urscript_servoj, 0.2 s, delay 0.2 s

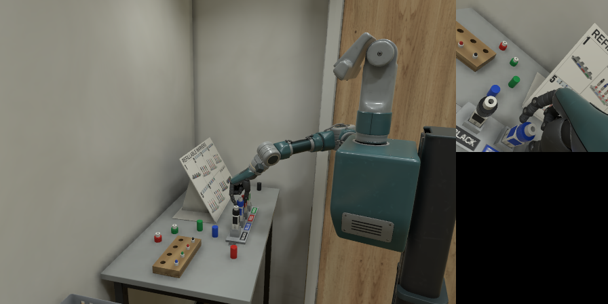R joints 80 72 -91 120 57 -54 43, 503 -221 114, -1 0 -100, 97 26 -1, 7, tips -1 30 124, 31 60 125, 7 45 69, -10 42 62, -22 41 56. Torso joints 677. Base. Camera 1 799 617, 46 -85 -26, -88 -48 1
servoj([1.3890, 1.2606, -1.5806, 2.1001, 0.9998, -0.9345, 0.7533])
rq_move(237)
set_thumb([-0.001, 0.030, 0.124])
set_index([0.031, 0.060, 0.125])
set_middle([0.007, 0.045, 0.069])
set_ring([-0.010, 0.042, 0.062])
set_little([-0.022, 0.041, 0.056])
set_torso([0.677])
set_base([0.000, 0.000, 0.0000])

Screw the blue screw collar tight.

rq_move(255)
set_thumb([0.015, 0.044, 0.123])
set_index([0.022, 0.044, 0.120])
set_base([0.000, 0.000, -0.0004])
